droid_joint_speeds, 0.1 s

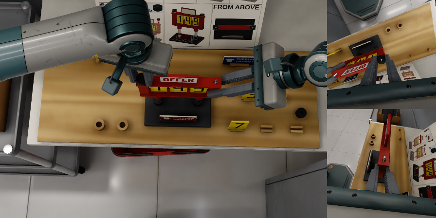R joints 73 50 -87 103 -67 47 -52, 586 -102 145, 0 74 -67, 100 0 0, 15. L joints 87 23 -84 101 -92 95 -115, 587 58 209, 0 0 -100, 22 98 0, 23. Torso joints 841. Base. Camera 314 -18 1040, 24 3 -97, 3 -100 -3

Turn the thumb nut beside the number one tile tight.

[0.00, 0.00, 0.00, 0.00, 0.00, 0.00, 0.00, 1.00, 0.01, 0.00, -0.02, 0.00, 0.01, -0.01, -2.00, 1.00, 0.000, 0.000, 0.000, 0.00]
